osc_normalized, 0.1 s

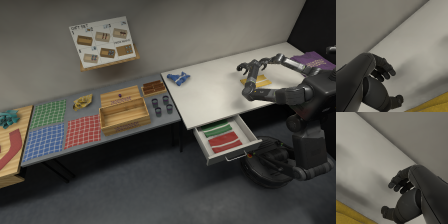R 640 -105 883, 16 0 -99, 99 0 16, 41, tips 15 20 124, 21 75 126, 4 76 125, -13 77 121, -28 79 109. L 648 92 881, 16 0 -99, -99 0 -16, 43, tips 15 -18 124, 21 -76 125, 4 -76 125, -12 -77 122, -27 -79 109. Base. Camera -500 1153 2004, 63 -16 -76, -31 -95 -6

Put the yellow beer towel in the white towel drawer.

[-0.055, -0.005, 0.016, 0.000, 0.000, 0.000, 0.09, 0.000, 0.000, 0.000, 0.000, 0.000, 0.000, 0.000, 0.000, 0.000, 0.000, 0.000, 0.000, 0.000, 0.000, 0.000, -0.054, 0.000, 0.016, 0.000, 0.000, 0.000, 0.08, 0.000, 0.000, 0.000, 0.000, 0.000, 0.000, 0.000, 0.000, 0.000, 0.000, 0.000, 0.000, 0.000, 0.000, 0.000, 0.000, 0.000, 0.000]
